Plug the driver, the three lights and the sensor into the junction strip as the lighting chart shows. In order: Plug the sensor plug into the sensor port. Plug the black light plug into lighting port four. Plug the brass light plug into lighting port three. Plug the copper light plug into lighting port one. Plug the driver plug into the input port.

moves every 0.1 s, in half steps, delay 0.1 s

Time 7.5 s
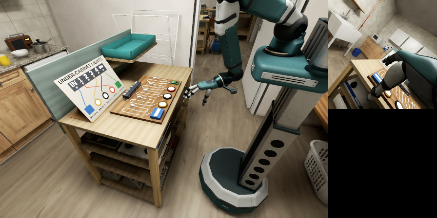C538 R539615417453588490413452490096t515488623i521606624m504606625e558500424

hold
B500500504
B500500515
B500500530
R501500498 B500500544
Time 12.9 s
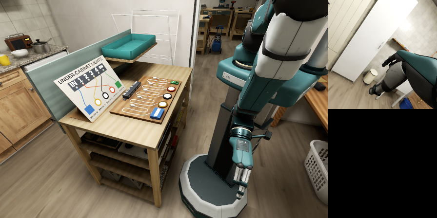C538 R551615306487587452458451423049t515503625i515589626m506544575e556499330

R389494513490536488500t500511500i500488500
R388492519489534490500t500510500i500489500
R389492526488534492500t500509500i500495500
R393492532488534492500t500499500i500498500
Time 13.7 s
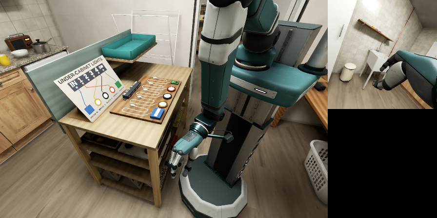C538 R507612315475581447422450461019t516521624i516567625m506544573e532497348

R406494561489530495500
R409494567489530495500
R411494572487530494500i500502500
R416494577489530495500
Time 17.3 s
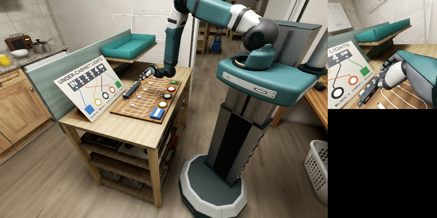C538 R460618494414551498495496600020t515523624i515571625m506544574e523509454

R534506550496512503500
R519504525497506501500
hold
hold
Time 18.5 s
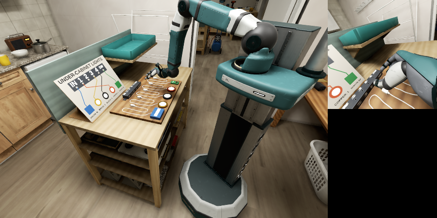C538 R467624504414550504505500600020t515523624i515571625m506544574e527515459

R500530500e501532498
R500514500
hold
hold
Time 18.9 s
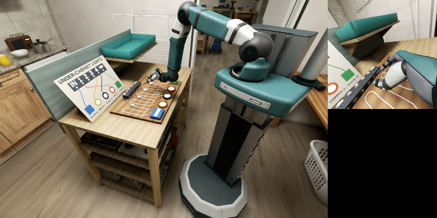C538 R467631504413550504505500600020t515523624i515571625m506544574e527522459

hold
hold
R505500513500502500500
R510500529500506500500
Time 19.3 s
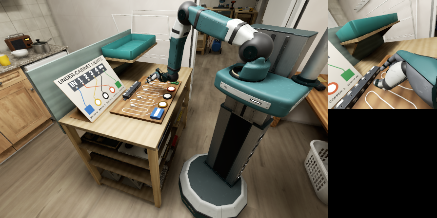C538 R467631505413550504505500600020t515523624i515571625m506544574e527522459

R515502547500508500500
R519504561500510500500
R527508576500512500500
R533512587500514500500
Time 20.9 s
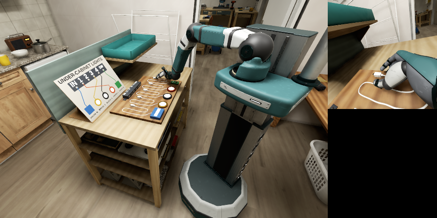C538 R482647551417550525529500596020t515523624i515571625m506544574e541546474

hold
hold
R492506512
R485514522
R483518521
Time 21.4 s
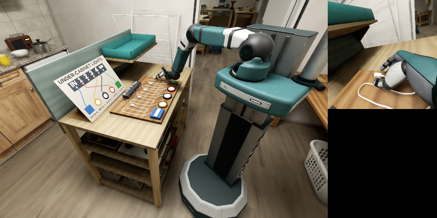C538 R481648553417550525529500596020t515523624i515571625m506544574e541547474

R489518513
R495512506
R499510502
hold
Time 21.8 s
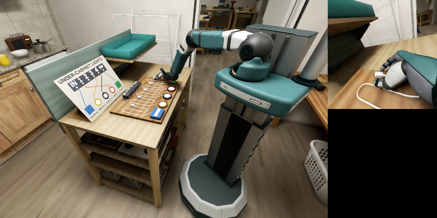C538 R479651555417550525529500596020t515523624i515571625m506544574e541553474

R502504501
hold
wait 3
Rt500505500i500496500
hold
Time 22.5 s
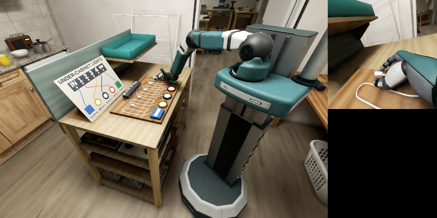C538 R479652555417550525529500596020t516522624i515571625m506544574e541554474

Ri500495500
Rt499504500i500495500
Rt499504500i500495500
Rt499504500i500495500
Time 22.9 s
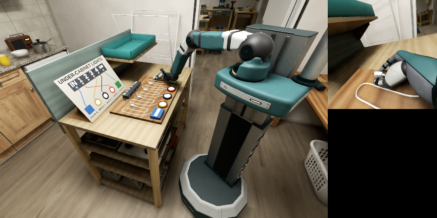C538 R479652555417550525529500596013t516527624i516567625m506544574e541554474

Rt499504500i500495500
R500500500t499504500i500495500
Rt499505500i500494500
Rt499505500i500494500
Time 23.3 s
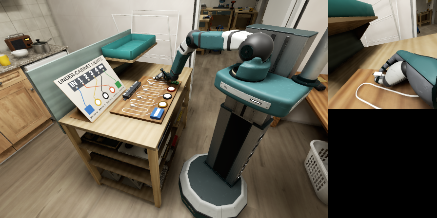C538 R479652555417550525529500596005t516532625i516560626m506544574e541554474

Rt499505500i501494500
Rt500504498i501495498
Rt500510496i502490496m500500497
Rt500514495i502486494
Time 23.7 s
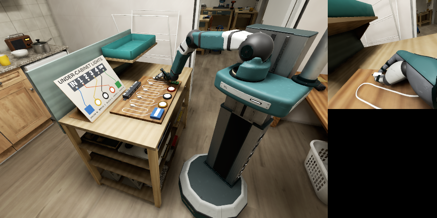C538 R479652555417550525529500596002t516533625i516558626m506544574e541554474

Rt500509497i501492497m500500497
Rt500507498i501494498m500500497
Rm500500497
Rm500500497
Rm500500497
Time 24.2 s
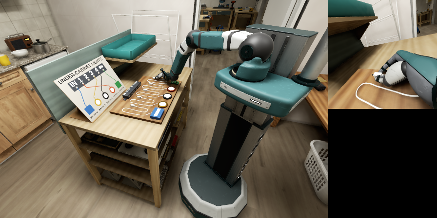C538 R479652555417550525529500596002t516534624i516557626m506544570e541554474

R500492500
R499478497m500500497
R495462493503496495500
R488450488505490485500
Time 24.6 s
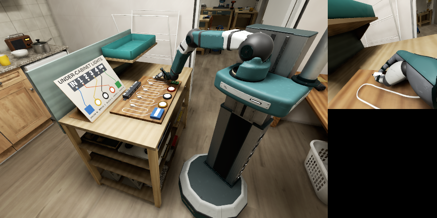C538 R479650555417550525529500596002t516534624i516557626m507544567e541552474

R483450485509486478500m500501498
R479458483511482474500
R478466480512480470500
R478470480512480470500
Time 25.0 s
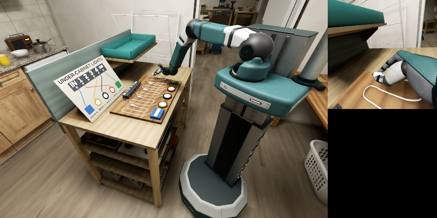C538 R477641553422558522521493597002t516534624i516557626m507545565e540540473

R478474480512480470500
R478478480512478470500
R478482480512478470500
R477482482512478470500
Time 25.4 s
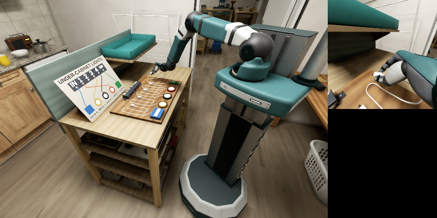C538 R473636548434573517504481598002t516534624i516557626m507545564e538532471

R479484483511478472500
R480486481511478472500
R478488480513476473500
R478490480513476473500
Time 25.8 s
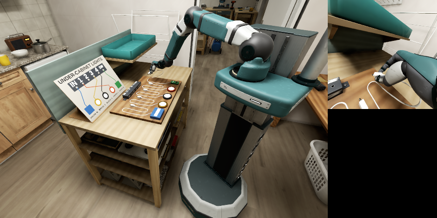C538 R469633544450585514481473594002t516534624i516557626m507545564e536527468

R480490481513476473500
R479490483513476473500
R478492480512476475500
R478494480512476475500
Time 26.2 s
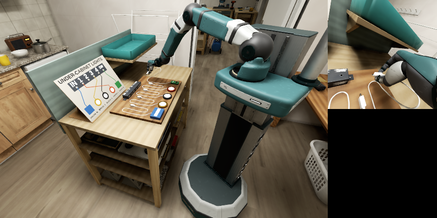C538 R466631541465592516459470586002t516534624i516557626m507545564e534524466

R478492480512474475500
R477494482514474476500
R479494483514474476500
R480498481514474476500
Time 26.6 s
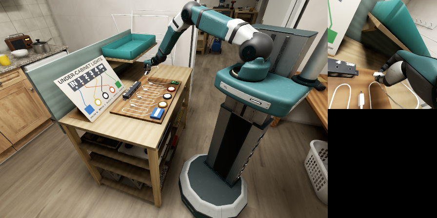C538 R462630537479596520439471574002t516534624i516557626m507545564e532522463

R478498480513474478500
R479498479513474478500
R478500480513474478500
R478500480513472478500
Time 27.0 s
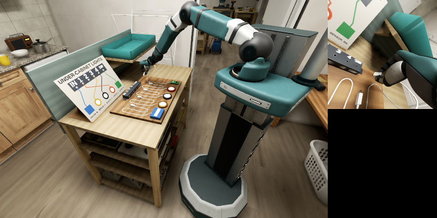C538 R458629534492596527422477558002t516534624i516557626m507545564e530522461

R477502480513472478500
R477502480513472478500
R477506480512472479500
R477506480514472480500
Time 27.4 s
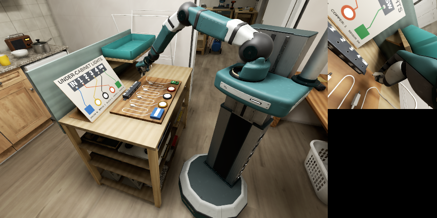C538 R454630530501593536409487538002t516534624i516557626m507545564e527523459

R474512481514472480500
R470518479512472479500
R469524482510476485500
R471526490506486492500
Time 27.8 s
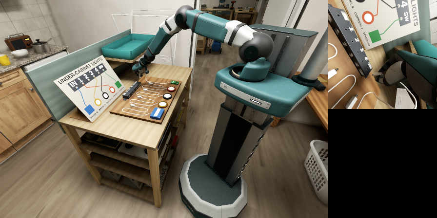C538 R449632526507589546402498518002t516534624i516557626m507545564e524526457

R480522495502494496500t502507498
R490510497500498500500
hold
hold
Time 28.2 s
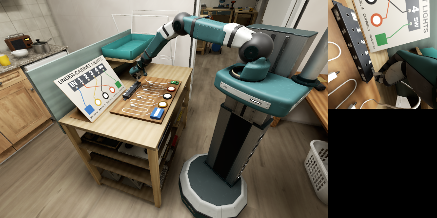C538 R444636525507587549401502511002t517534624i516557626m507545564e522532456

hold
hold
R503504499
R503508499
R502510501
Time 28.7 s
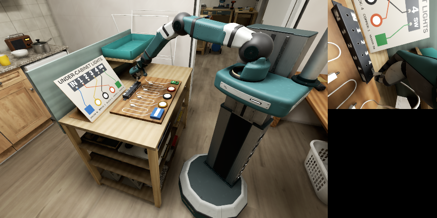C538 R444636525507587549401502511002t517534624i516557626m507545564e522532456

R500510500
R500508500
R500508500
R503508499t500507498
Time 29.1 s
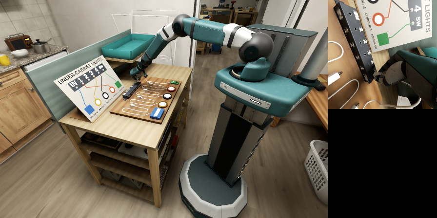C538 R445639525507587548401502511002t517534624i516557626m507545564e522534456

R503508499
Ri501492497
Rt500509498i501491497m500500499
Rt500510497i502489496
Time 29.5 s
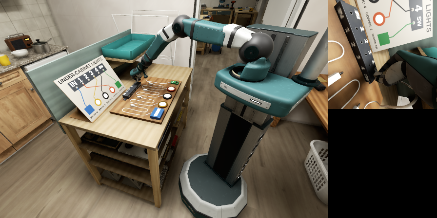C538 R445640525507587549401501511002t517534624i516557625m507545564e522535456

Rt500512496i502488496
Rt501514495i503486495
R503506499t502521492i504479491
R503506499499500497500t502522491i504477489
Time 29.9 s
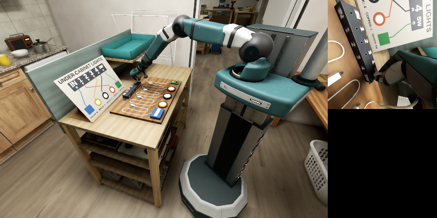C538 R445640525507587549401501511002t517534624i516557625m507545563e522535456

R504510500t502522491
R504512500
R505514498
R507518499
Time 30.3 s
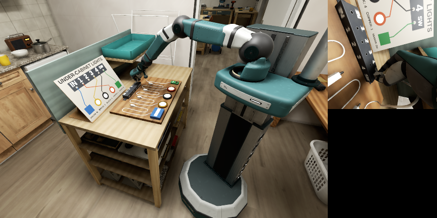C538 R445640525507587549401502511001t517535624i517557625m507545563e522535456

R507520499
R507520499
R507522499
R509524500
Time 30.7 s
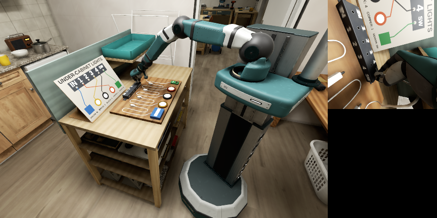C538 R445641525507587549401501511000t516536624i517558625m507545563e522536456

hold
hold
R504516500
R504512502
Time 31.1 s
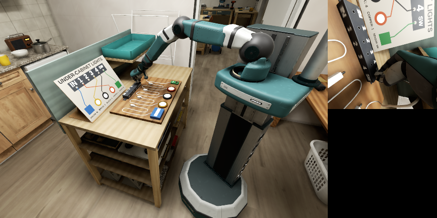C538 R445641525506587549401501511000t516536623i517558625m507545563e522536456

hold
R505516504
R505520503
hold
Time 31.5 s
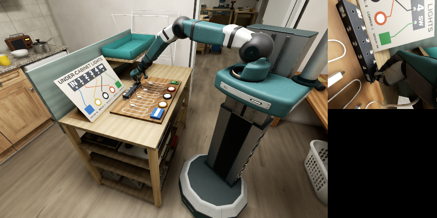C538 R445641525507587549401502511000t516536623i517558625m507545563e522536457

R507520499
R507516499
R509514495
R510514494
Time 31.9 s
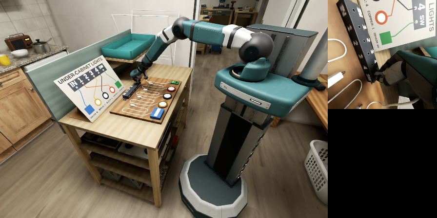C538 R445642525507587549401502511000t516536623i517558625m507545563e522537457

hold
hold
R508514497
R507514499
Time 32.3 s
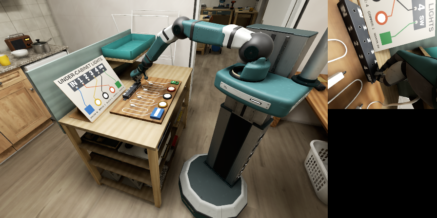C538 R445642525507587549401501511000t515537623i517559625m507545563e522536457

R507514499
R507516499
hold
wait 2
R504508500
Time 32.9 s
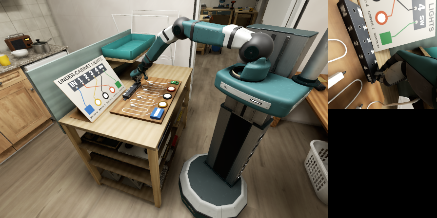C538 R445642525507587549401501511000t515537623i517559625m507545563e522537457

R502502501
R502498501
R502496501
hold
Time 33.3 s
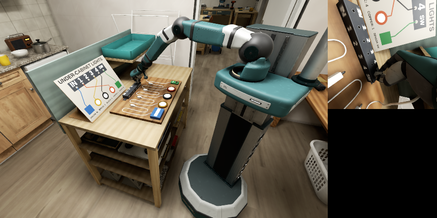C538 R445642525507587549401502511000t516537623i517558625m507545563e522537457

hold
R502500501t501511497i501487496
R500502500t499500500i500499500
Rt500498500i500502500
R501500498t500496500i500504500
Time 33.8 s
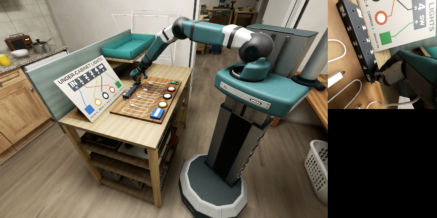C538 R445642525507587548401502511002t516535624i517559626m507545563e522537457

R502490492t500490500i500511500m500500502
R501474485500498500500t500488500i499513499m500499506
R505460476i499509499
R510454467499500502500i499503500m500500506
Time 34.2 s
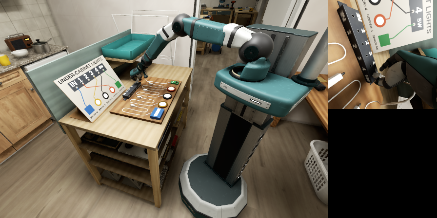C538 R445638523507587549401502510017t516525624i517570625m507544567e521533456

R518458464493510510500m500500506
R521466466488520516500
R522478473484524519500i499500500
R520486481483526521500
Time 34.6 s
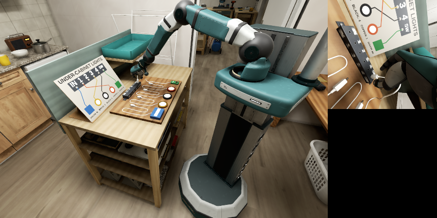C538 R448630516503590543402494519021t516522624i516572626m507544573e523520453

R520492487483526521500
R519494489483526521500t500500501
R519498489482526523500
R519498489482526523500
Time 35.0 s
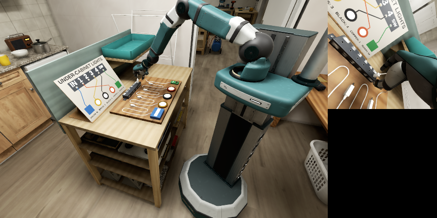C538 R452629512495595531409483538021t515522624i515572625m507544574e525515452

R518500491482524523500
R517502493482524523500
R517502493482524523500
R517504493484524523500
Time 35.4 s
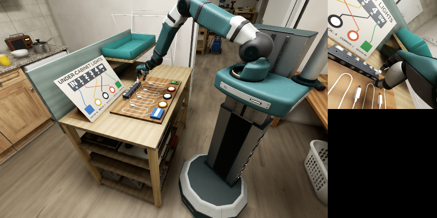C538 R455629510484596521422475557021t515522625i515572625m507544574e526513453

R518504491484524523500
R518506491482522523500
R517506493481522524500
R516508495481522524500
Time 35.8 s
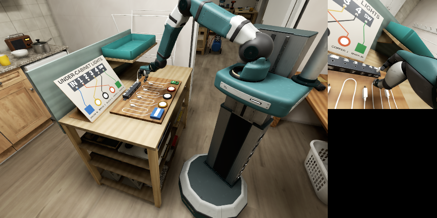C538 R458629508470595513438470572021t515522625i515572625m507544574e527512454

R518510495483522525500
R518510495483522525500
R517510493481522524500
R515510492481520524500
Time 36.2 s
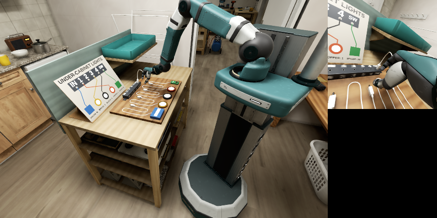C538 R461631506457590508454470584021t515522625i515572625m507544574e528514455

R517512493483520525500
R516514495482520527500
R514516494482520527500
R514518494481518526500
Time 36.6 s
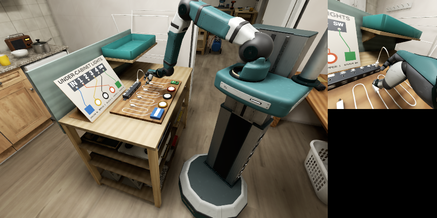C538 R463633505441581504472475593021t515522625i515572625m507544574e528517457

R514516494481518526500
R516518495482518527500
R513522495481518529500
R512528495480518528500
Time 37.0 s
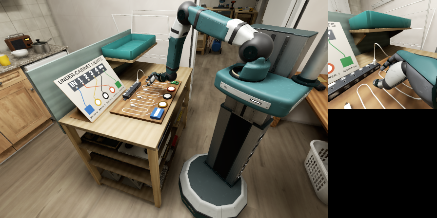C538 R466636503427568503489485598021t515522625i515572625m507544574e527522458

R509532495481516526500
R508538497483514525500
R503540499489508517500
R496536500
